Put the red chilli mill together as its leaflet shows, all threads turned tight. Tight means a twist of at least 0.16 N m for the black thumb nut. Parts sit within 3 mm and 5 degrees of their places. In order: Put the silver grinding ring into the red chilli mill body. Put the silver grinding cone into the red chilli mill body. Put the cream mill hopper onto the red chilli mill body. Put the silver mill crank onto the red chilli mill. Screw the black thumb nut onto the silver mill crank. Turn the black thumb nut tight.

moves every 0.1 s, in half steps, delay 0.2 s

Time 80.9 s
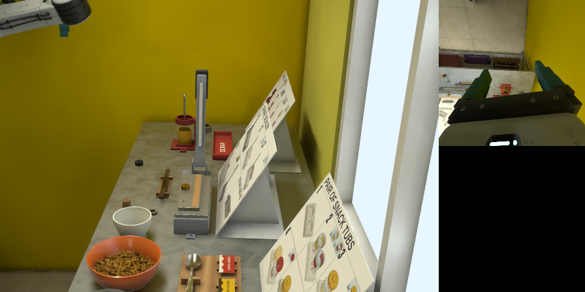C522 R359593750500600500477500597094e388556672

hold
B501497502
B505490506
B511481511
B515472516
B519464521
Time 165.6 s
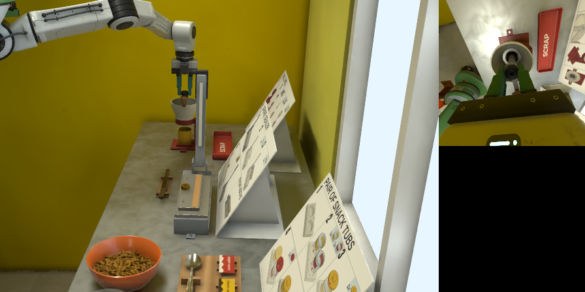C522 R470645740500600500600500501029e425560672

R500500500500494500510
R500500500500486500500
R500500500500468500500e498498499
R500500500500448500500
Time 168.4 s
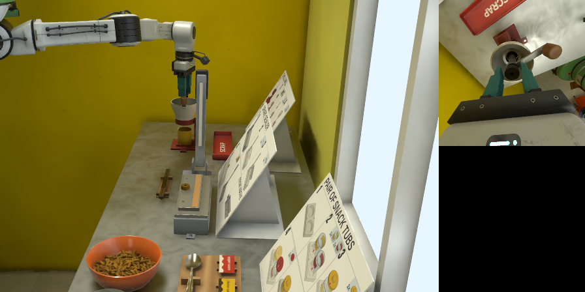C522 R470645740500600500478500402039e429573665

R498498499500388500500e501502498
R499500497500392500500
R500500500500412500500
R500500500500438500500e501502503
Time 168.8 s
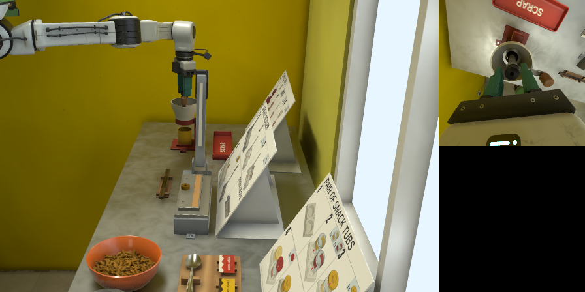C522 R470645740500600500557500418039e429574665

R499498502500466500500
R500498500
hold
hold
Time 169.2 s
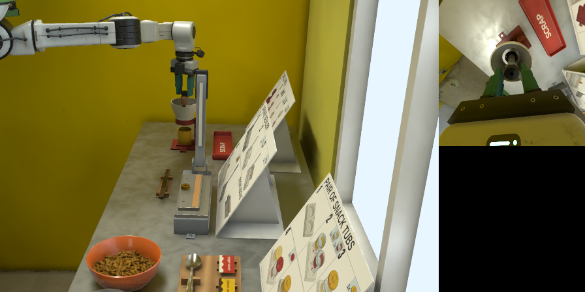C522 R470645740500600499589500454039e429574665

hold
hold
R500500500500506500478
R500500500500514500500
R498498499501532498500
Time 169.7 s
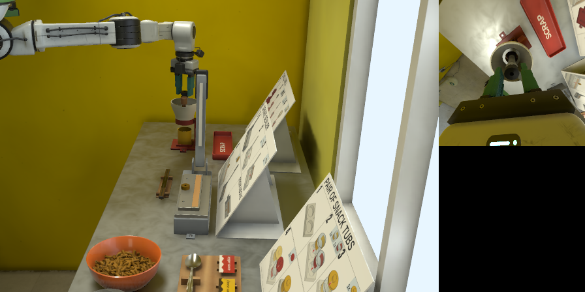C522 R470645740500600499589500455039e429574665

R498498499501552498500
R500498500500578500500
R500498500500600500500
R500498500500610500500
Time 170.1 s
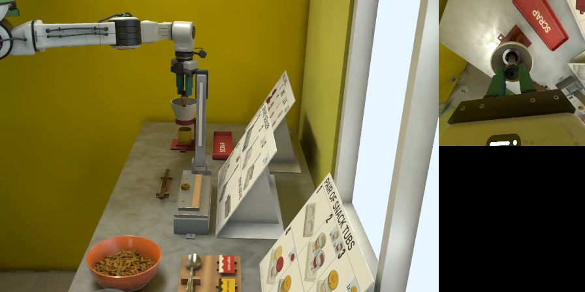C522 R470645740501600500577500436029e429575664

R500498500500612500500
R500498500500614500500
R500498500501614498500
R500498500501612498500
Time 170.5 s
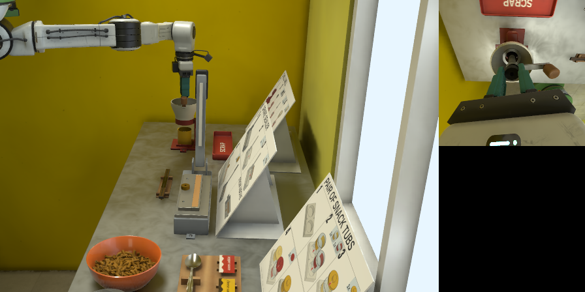C522 R470645740500600499511499401029e429576665

R500498500500612500500
R500498500500612500500
R500498500501612498500
R500498500501612498500
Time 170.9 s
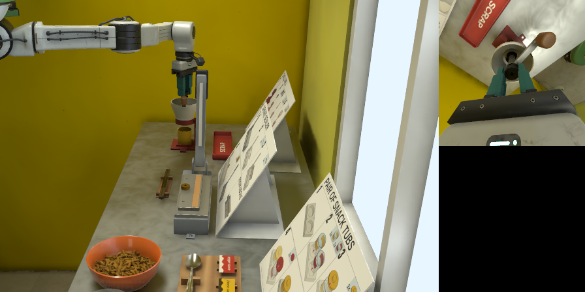C522 R470645740500600499434500425029e429577665

R500498500501614498500
R500498500501614498500
R500498500501612498500
R500498500501612498500
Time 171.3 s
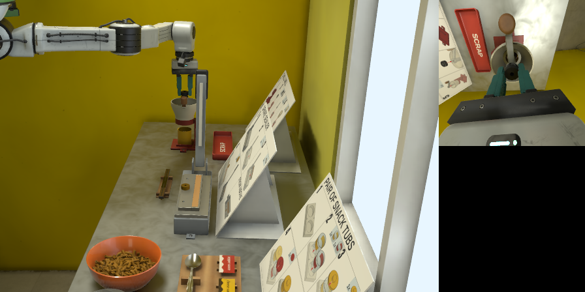C522 R470645740500600499400500497029e429579664

R500498500501612498500
R500498500501612498500
R500498500501614498500
R500498500501614498500
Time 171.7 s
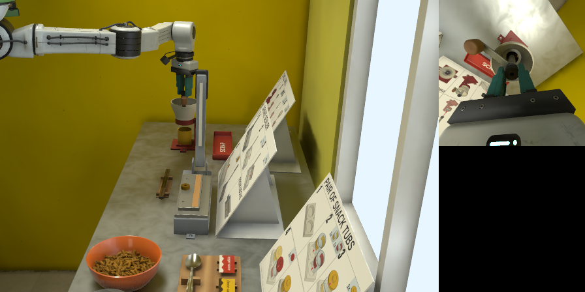C522 R470645740500600499430500571029e429582664

R500498500500612500500
R500498500500612500500e503430508
R500498500501612498500
R501498498501616498500
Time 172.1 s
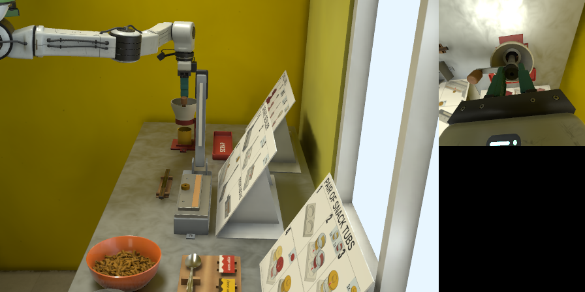C522 R470645740500600500505500600029e429584664

R500498500500616500500
R500498500500614500500
R500498500501608498500
R500498500501588498500
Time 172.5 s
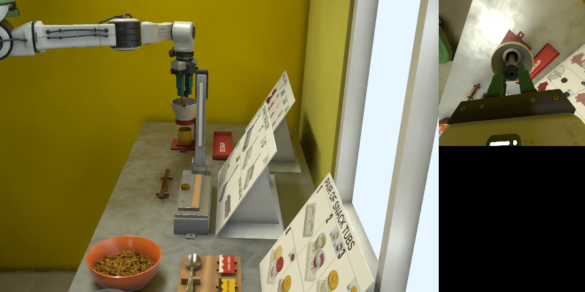C522 R470645740500600499577500564029e429576665

R500498500500562500500
R500498500500534500500
hold
hold
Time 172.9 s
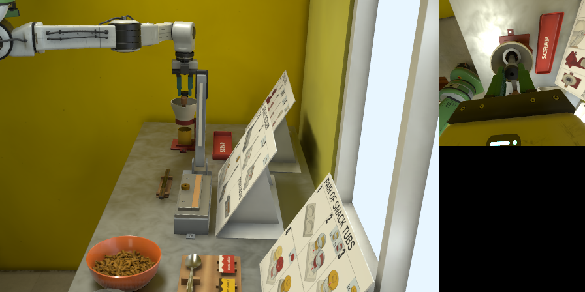C522 R470645740500600499600500505029e429577665

hold
R500498500500494500510
R500498500500486500509
R500498500500468500500
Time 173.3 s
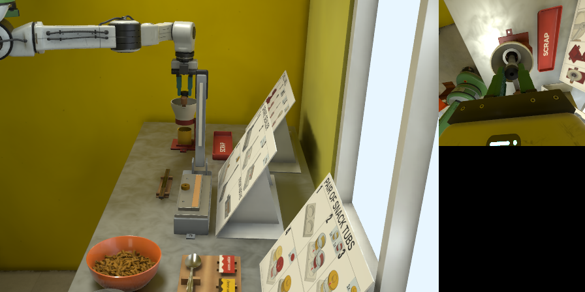C522 R470645740500600499600500500029e429577665

R500498500500448500500
R498500499500424500500e501502498
R498500499500406500500
R500498500500398500500e500500500
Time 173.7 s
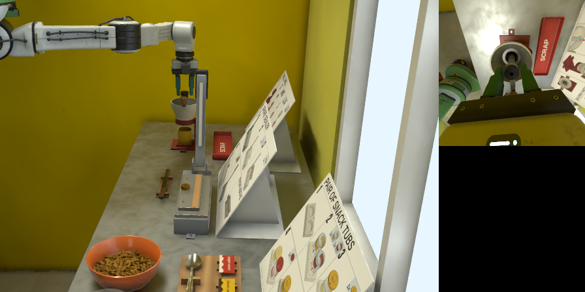C522 R470645740500600499597500522038e429578665

R500500500500396500500
R501500498500394500500e501498498
R499500497500394500500
R500498500500394500500
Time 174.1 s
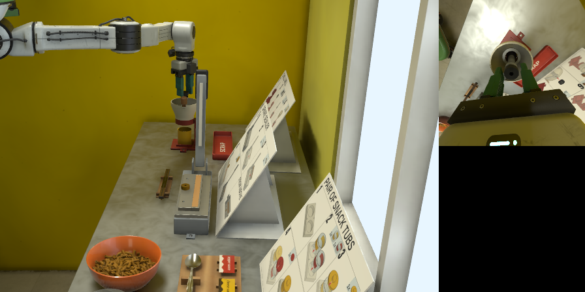C522 R470645740500600500558500581038e429578664

R500498500499394502500e497496501
R500500500497394501500
R500498500500396500500
R497500501500396500500e500502496
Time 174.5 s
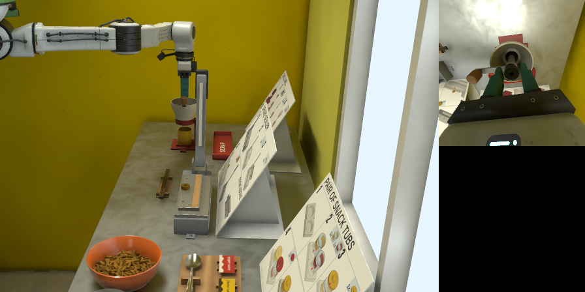C522 R470645740500600500485500599038e429578664

R499500497500394500500
R500498500500394500500
R501498498500394500500e502498501
R500500500500394500500
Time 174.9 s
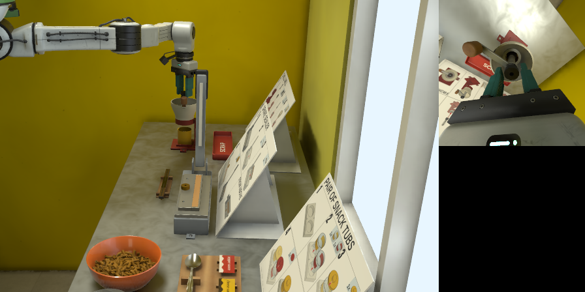C522 R470645740500600500426500568038e429578664

R500498500498396499500e498498499
R500498500500396500500
R500500500500394500500e500500500
R501502498500394500500
